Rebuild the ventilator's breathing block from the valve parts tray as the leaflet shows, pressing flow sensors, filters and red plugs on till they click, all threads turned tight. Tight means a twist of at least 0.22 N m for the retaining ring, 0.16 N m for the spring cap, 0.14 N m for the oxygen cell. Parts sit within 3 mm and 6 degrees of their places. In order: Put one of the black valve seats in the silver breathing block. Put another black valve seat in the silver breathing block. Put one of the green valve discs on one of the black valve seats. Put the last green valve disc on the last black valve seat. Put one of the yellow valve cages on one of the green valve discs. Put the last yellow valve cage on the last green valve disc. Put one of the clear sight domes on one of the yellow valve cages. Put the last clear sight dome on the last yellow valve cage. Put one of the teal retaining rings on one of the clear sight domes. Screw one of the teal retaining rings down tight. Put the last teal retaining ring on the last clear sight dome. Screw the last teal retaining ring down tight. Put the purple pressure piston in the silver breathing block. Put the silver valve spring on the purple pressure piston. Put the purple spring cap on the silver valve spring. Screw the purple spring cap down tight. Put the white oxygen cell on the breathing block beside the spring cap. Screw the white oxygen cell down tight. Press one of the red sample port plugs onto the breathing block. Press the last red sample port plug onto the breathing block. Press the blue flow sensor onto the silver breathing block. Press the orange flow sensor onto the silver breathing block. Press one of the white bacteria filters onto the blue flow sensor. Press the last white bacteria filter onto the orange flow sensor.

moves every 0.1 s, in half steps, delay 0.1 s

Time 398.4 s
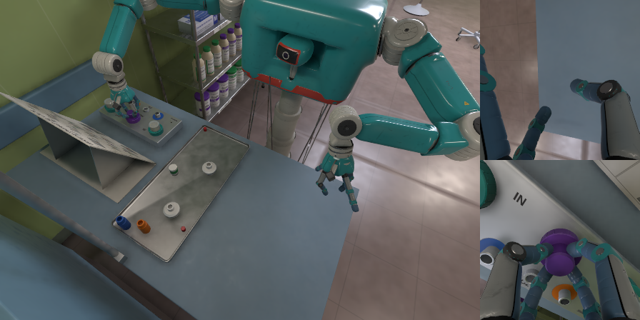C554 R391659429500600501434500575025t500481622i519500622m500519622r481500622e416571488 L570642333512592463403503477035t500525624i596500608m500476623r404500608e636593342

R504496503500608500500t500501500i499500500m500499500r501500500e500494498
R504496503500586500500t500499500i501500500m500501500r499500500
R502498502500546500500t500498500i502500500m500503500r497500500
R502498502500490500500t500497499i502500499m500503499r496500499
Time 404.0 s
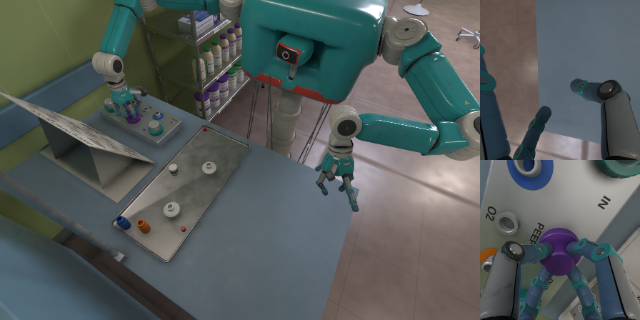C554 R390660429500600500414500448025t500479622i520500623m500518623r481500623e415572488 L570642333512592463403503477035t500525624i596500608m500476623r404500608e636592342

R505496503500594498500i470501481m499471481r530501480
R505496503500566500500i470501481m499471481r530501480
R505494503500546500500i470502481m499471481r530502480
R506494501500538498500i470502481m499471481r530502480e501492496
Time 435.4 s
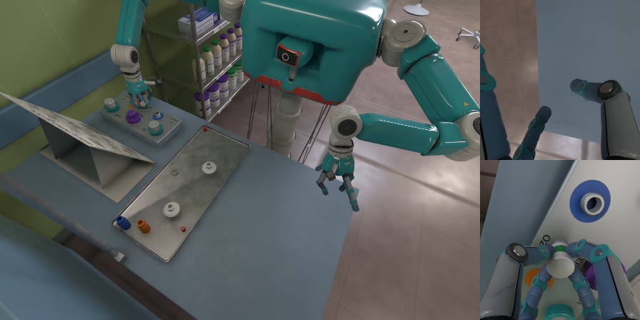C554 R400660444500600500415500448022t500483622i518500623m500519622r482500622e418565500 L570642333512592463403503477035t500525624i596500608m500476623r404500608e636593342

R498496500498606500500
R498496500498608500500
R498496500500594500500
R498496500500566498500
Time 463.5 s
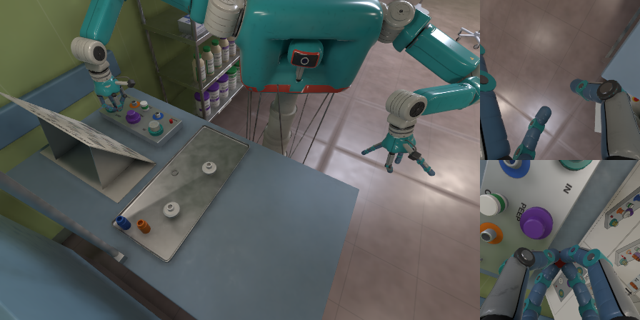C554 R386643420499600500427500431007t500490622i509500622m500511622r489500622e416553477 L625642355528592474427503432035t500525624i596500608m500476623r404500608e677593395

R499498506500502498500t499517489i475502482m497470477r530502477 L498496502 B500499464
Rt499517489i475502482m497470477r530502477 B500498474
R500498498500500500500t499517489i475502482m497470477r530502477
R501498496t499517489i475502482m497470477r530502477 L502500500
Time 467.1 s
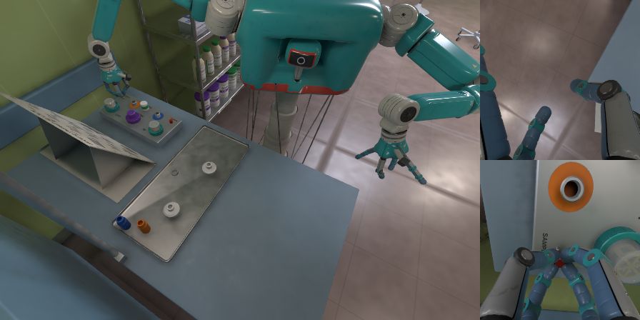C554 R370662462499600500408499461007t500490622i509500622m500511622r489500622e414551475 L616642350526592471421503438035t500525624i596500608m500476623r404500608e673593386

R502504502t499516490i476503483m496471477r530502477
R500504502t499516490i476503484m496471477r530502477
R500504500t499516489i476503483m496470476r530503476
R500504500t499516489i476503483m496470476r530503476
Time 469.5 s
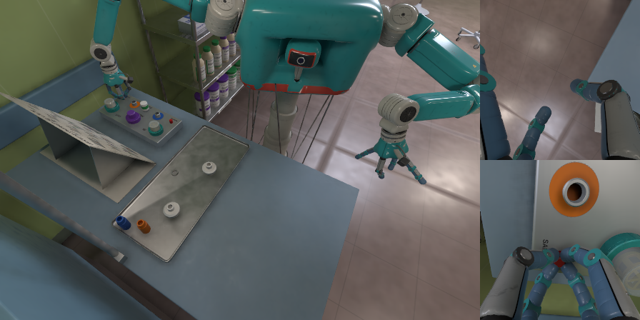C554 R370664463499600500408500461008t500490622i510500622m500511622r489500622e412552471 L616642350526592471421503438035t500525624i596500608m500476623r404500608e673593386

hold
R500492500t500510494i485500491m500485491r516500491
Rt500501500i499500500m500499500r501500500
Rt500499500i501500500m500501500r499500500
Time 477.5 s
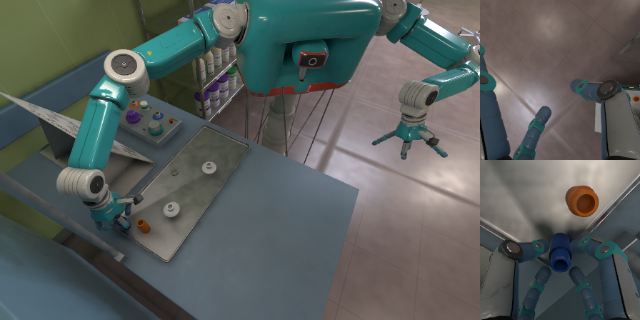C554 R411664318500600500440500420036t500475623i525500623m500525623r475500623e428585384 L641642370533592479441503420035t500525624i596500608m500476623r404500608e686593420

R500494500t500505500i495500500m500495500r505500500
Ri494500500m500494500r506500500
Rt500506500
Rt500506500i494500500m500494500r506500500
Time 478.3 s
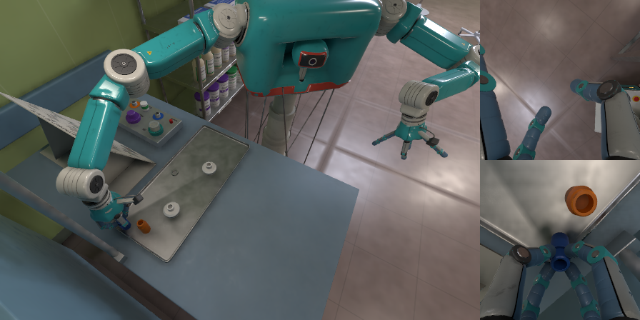C554 R411663318500600500440500420018t500485624i516500624m500516625r484500625e428585384 L641642370533592479441503420035t500525624i596500608m500476623r404500608e686593420

Rt500513492i481500488m500480488r519500488
Rt500520487i471500479m500471479r529500479
Rt500521486i469500478m500469478r531500478
Rm500470478r530500478
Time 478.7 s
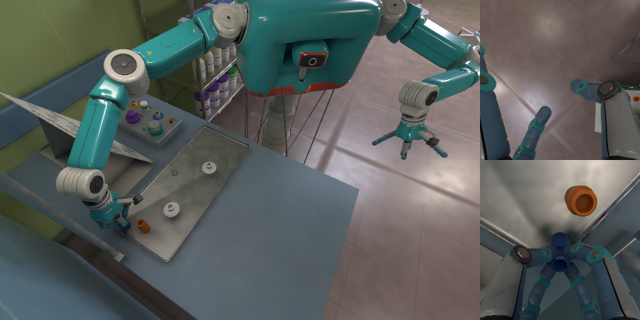C554 R411663318500600500440500420015t500486623i514500623m500514623r486500623e428585384 L641642370533592479441503420035t500525624i596500608m500476623r404500608e686593420

Ri471500479
hold
hold
hold
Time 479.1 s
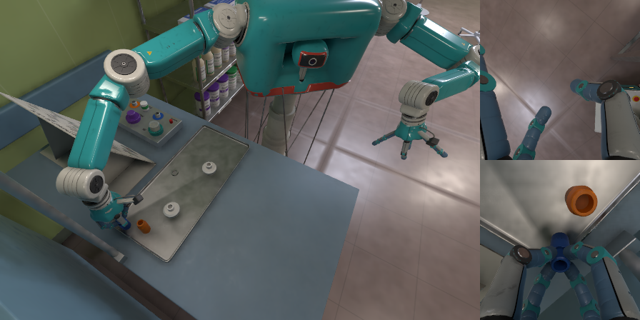C554 R411664318500600500440500420015t500486622i514500623m500514623r486500623e428585384 L641642370533592479441503420035t500525624i596500608m500476623r404500608e686593420

Re503488495
Re506478489
Re506480491
Re506484491
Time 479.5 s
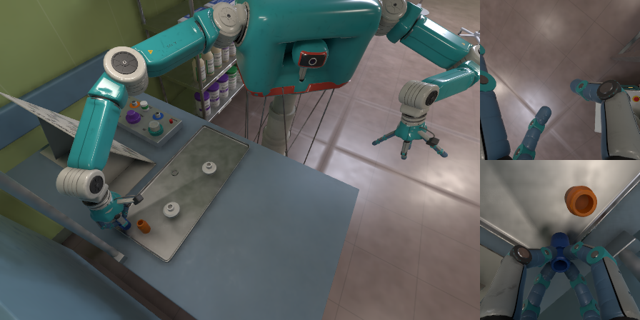C554 R411663318500600500440500420014t500486622i514500623m500514623r486500623e429582382 L641642370533592479441503420035t500525624i596500608m500476623r404500608e686593420

Re508480489
Re508482489
Re509486487
R500498502e510484490
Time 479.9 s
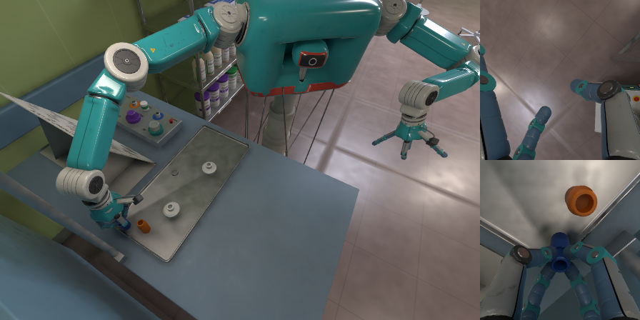C554 R411663318500600500440500420014t500486622i514500623m500514623r486500623e430578380 L641642370533592479441503420035t500525624i596500608m500476623r404500608e686593420

Re511486486
R500498502
hold
hold
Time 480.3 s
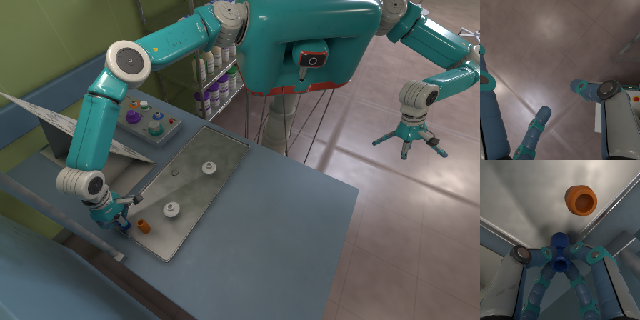C554 R411664318500600500440500420014t500486622i514500623m500514623r486500623e432576379 L641642370533592479441503420035t500525624i596500608m500476623r404500608e686593420

hold
R500496502
hold
R500474502
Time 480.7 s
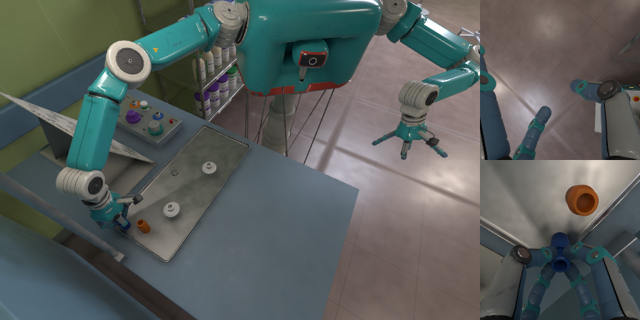C554 R410663318500600500440500420014t500486622i514500623m500514623r486500623e432576379 L641642370533592479441503420035t500525624i596500608m500476623r404500608e686593420

R502442502
R513422517500504500500
R530422541500508500500
R547440567500510500500e462424566
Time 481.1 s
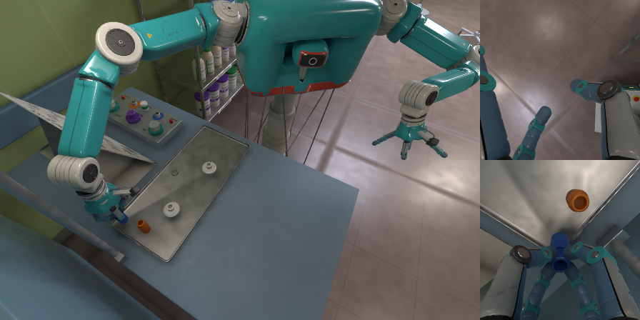C554 R414650322500600500438500422014t500486622i514500623m500514623r486500623e426564386 L641642370533592479441503420035t500525624i596500608m500476623r404500608e686593420

R563462582500512500500
R565478593500514498500
R557482600502514498500
R544484605502514498500
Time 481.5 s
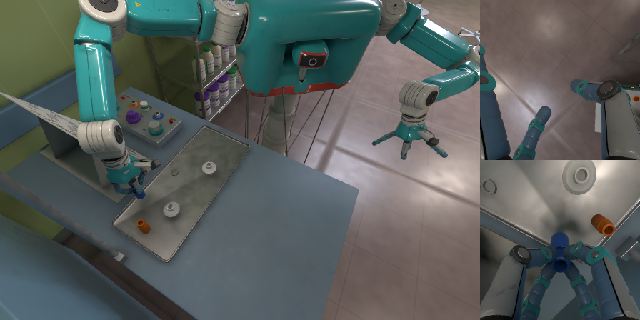C554 R426644341499600500430500428014t500486622i514500623m500514623r486500623e418554403 L641642370533592480441503420035t500525624i596500608m500476623r404500608e686593420

R528482610500514498500
R510482612500514498500
R493482613502514500500
R474482609502516500500
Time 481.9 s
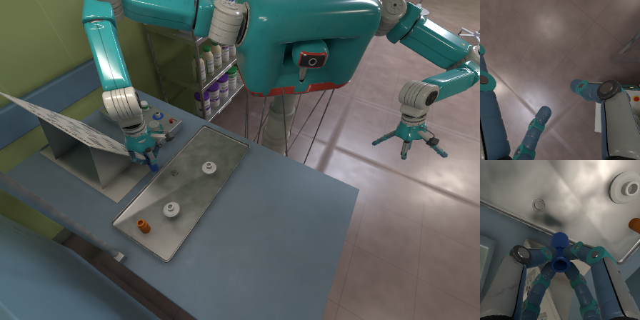C554 R429641365499600500423500436014t500486622i514500623m500514623r486500623e412553426 L641642370533592479441503420035t500525624i596500608m500476623r404500608e686593420

R457482601500514498500e497508622
R440484594500514498500e507510616
R428486583500514500500e514506599
R417490577502514500500e521486578
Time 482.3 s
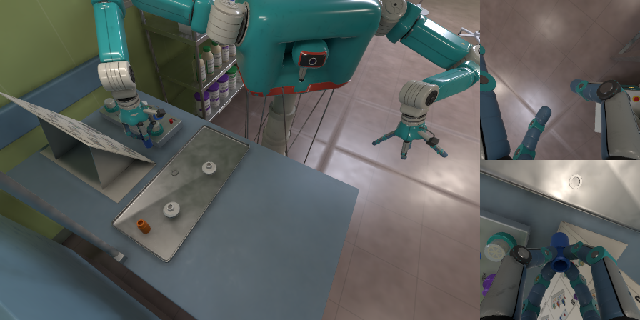C554 R417637385500600500416500445014t500486622i514500623m500514623r486500623e413555451 L641642370533592479441503420035t500525624i596500608m500476623r404500608e686593420

R413494568502514500500e523468548
R426506554500512500500e518464522
R447520538500508500500e508474500
R471518523e502486490
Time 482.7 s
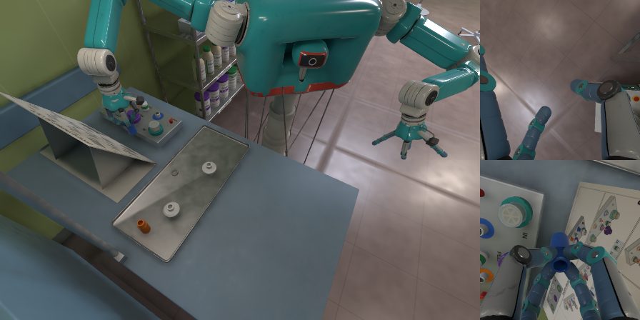C554 R402639397500600500412500453014t500486622i514500623m500514623r486500623e417548457 L641642370533592479441503420035t500525624i596500608m500476623r404500608e686593420

R488508508502502502500
hold
hold
hold
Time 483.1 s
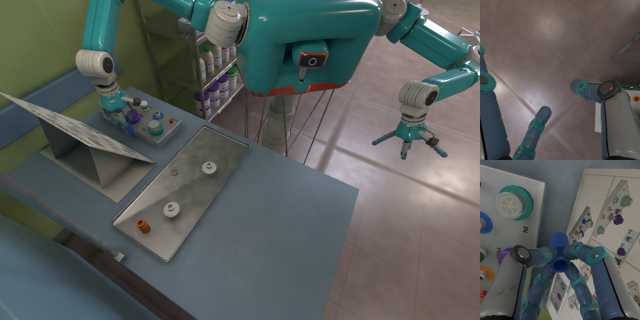C554 R400640398499600501412500453014t500486622i514500623m500514623r486500623e417548456 L641642370533592479441503420035t500525624i596500608m500476623r404500608e686593420

hold
hold
R502500498498500498500
hold
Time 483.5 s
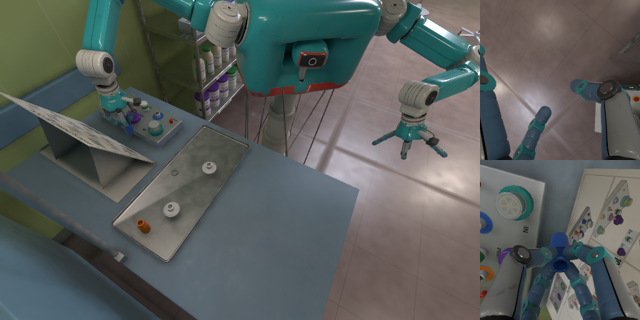C554 R400640398500600500412500453014t500486622i514500623m500514623r486500623e417548456 L641642370533592479441503420035t500525624i596500608m500476623r404500608e686593420

R500498498500500500500
hold
hold
R500498502 B500500498
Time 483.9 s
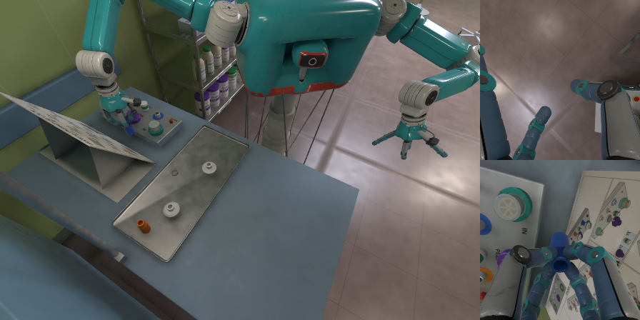C554 R400640398500600500412500453014t500486622i514500623m500514623r486500623e417548456 L641642370533592479441503420035t500525624i596500608m500476623r404500608e686593420

B500500487
B500500472
R499498504 B500500465
R499498504 L498498500 B500499471
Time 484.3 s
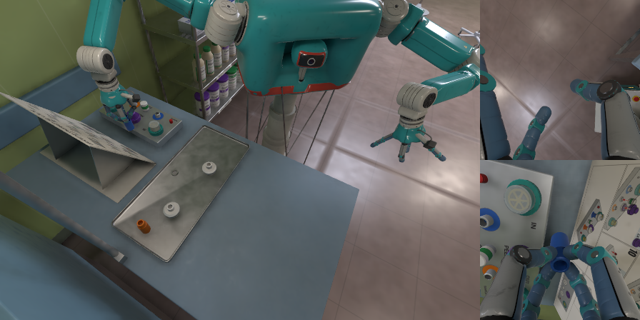C554 R397640408500600500409500459014t500486622i514500623m500514623r486500623e418548465 L636642365531592477436503423035t500525624i596500608m500476623r404500608e684593412

R500498500
L502498500
hold
R500498502
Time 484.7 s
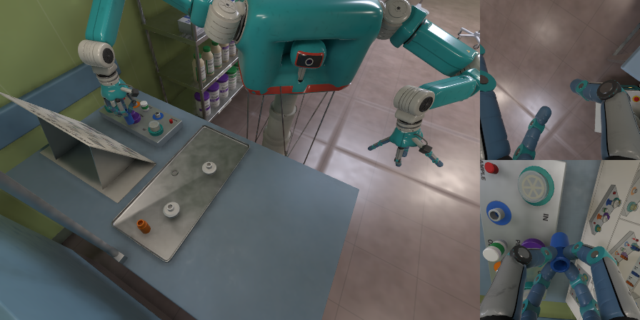C554 R397641411500600500408500461014t500486622i514500623m500514623r486500623e418548468 L634642363531592477434503425035t500525624i596500608m500476623r404500608e683593408

R500498500
hold
hold
hold
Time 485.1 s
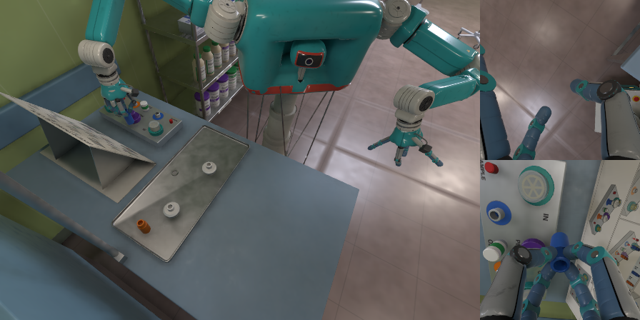C554 R397641411500600500408500461014t500486622i514500623m500514623r486500623e418548468 L634642363531592477434503425035t500525624i596500608m500476623r404500608e683593408

R516498524500506500500e513480509 B500500500
R533498546500512500500e525460517
R548498565500518500500e537444520
R554500574500520500500e544430507
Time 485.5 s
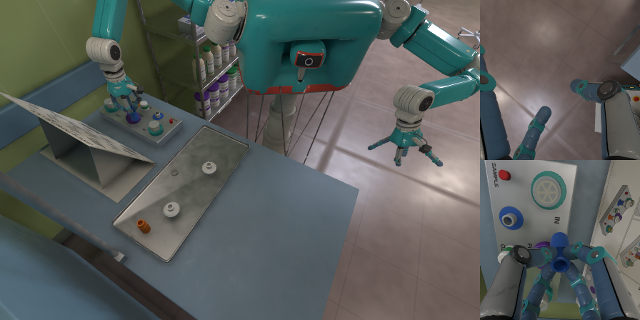C554 R403641420500600500405500469014t500486622i514500623m500514623r486500623e423540471 L634642363531592477434503425035t500525624i596500608m500476623r404500608e683593408

R552508574500520500500e540422476
R551516572500520500500e532428452
R536528552500514498500e509462449
R519538528500508498500i471500480m500470477r529500479
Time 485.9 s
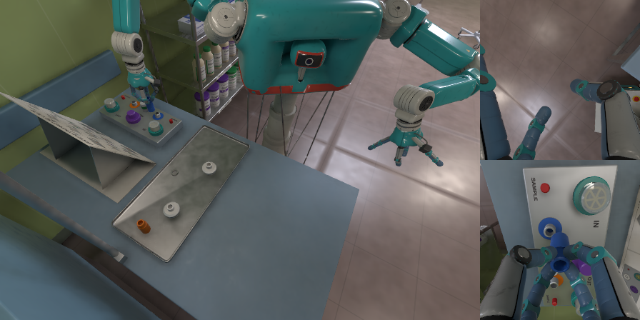C554 R413644434500600500402500481014t500486622i514500623m500514623r486500623e429527463 L634642363531592477434503425035t500525624i596500608m500476623r404500608e683593408

R506530511
R502512502
hold
hold
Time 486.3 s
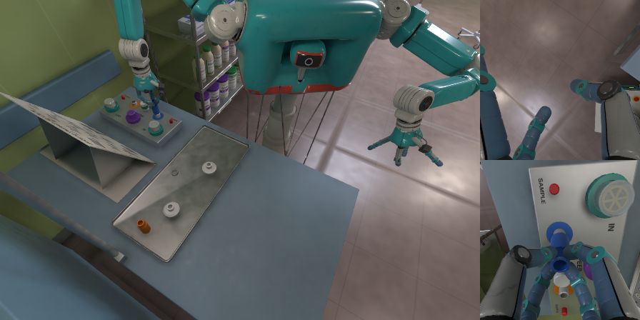C554 R414649435500600500402500483014t500486622i514500623m500514623r486500623e426528459 L634642363531592477434503425035t500525624i596500608m500476623r404500608e683593408

R500498502
hold
hold
R500502502
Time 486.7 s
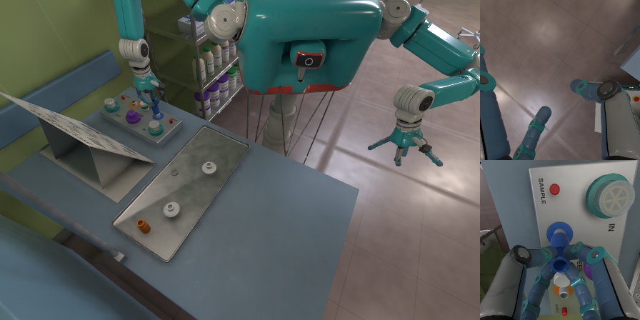C554 R414649435500600500402500483014t500486622i514500623m500514623r486500623e426528459 L634642363531592477434503425035t500525624i596500608m500476623r404500608e683593408

R498508502
R498510502
R498508502
R500508502
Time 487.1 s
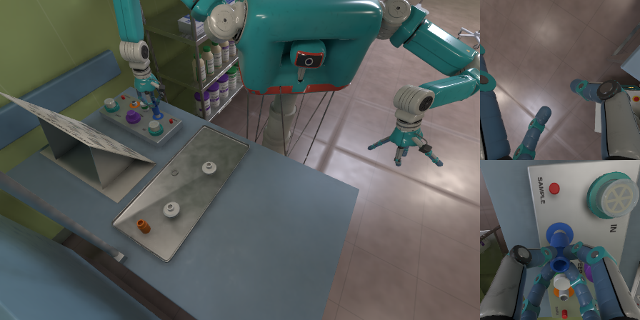C554 R414651435500600501402500482014t500486622i514500623m500514623r486500623e425529457 L634642363531592477434503425035t500525624i596500608m500476623r404500608e683593408

R500510502
R500510502
R500508500
R500506500
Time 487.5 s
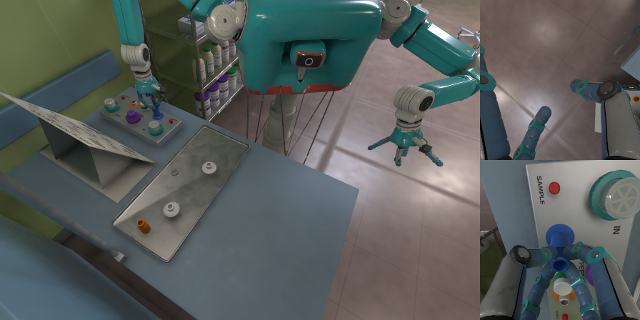C554 R414653435500600501402500482014t500486622i514500623m500514623r486500623e423531455 L634642363531592477434503425035t500525624i596500608m500476623r404500608e683593408

R500504500
R500504502
R500502502
R500504502
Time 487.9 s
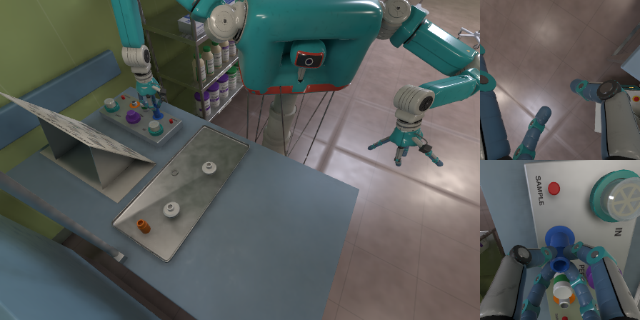C554 R414654435500600500402500482014t500486622i514500623m500514623r486500623e422532454 L634642363531592477434503425035t500525624i596500608m500476623r404500608e683593408

hold
R498506502
R498510502
R498510502
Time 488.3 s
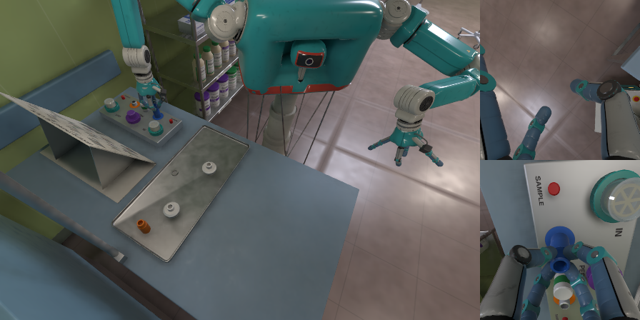C554 R414655435500600500402500482014t500486622i514500623m500514622r486500622e422532453 L634642363531592477434503425035t500525624i596500608m500476623r404500608e683593408

R498512502
R498512502
R498500502500500500500i470500479m500471480
hold
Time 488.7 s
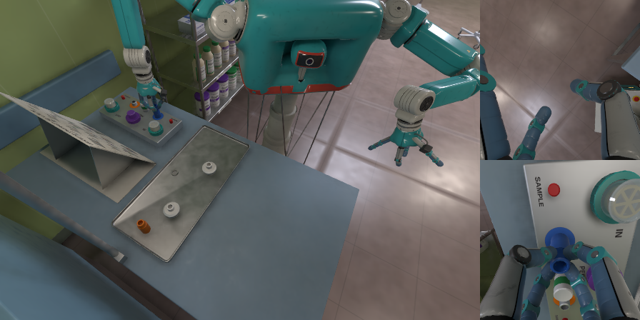C554 R414655435499600500402499483014t500486622i514500623m500514622r486500622e422532453 L634642363531592477434503425035t500525624i596500608m500476623r404500608e683593408

hold
hold
hold
hold
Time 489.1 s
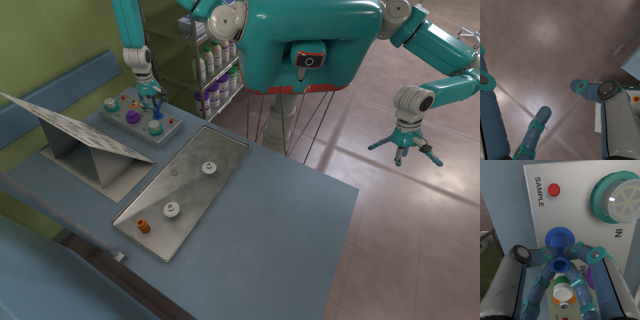C554 R414655435500600500402500483014t500486622i514500623m500514622r486500622e422532453 L634642363531592477434503425035t500525624i596500608m500476623r404500608e683593408

R498496502
R498492502
hold
hold
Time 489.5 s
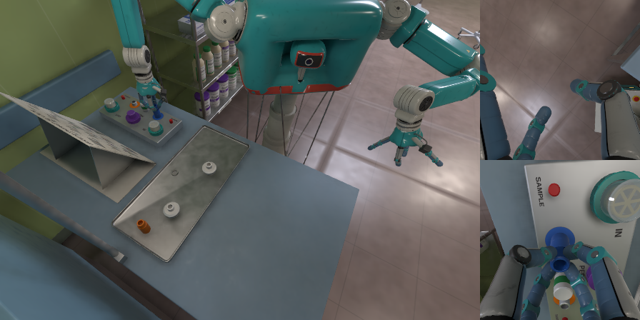C554 R414655435500600500402500482015t500486622i514500623m500514622r486500622e422532453 L634642363531592477434503425035t500525624i596500608m500476623r404500608e683593408

R498492502t500516491i476500485m500477485r523500485
Rt500506497i491500496m500491496r509500496
R498492502t500499500i501500500m500501500r499500500
Rt500498500i502500500m500502500r498500500
Rt500497499i503500499m500503499r497500499
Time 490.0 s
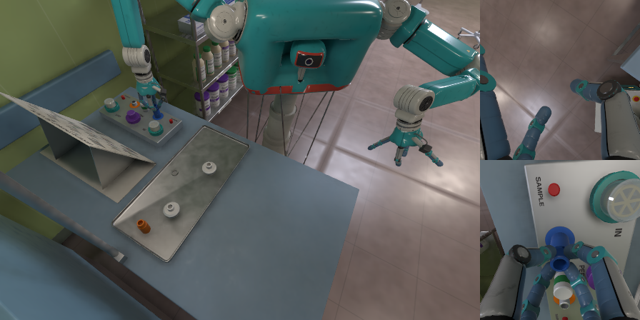C554 R414654435500600500402500483018t500484623i516500624m500516623r485500623e423531453 L634642363531592477434503425035t500525624i596500608m500476623r404500608e683593408

Rt500497499i503500499m500504499r496500499
Rt500494499i507500499m500507500r493500500
Rt500495501i506500500m500506501
hold
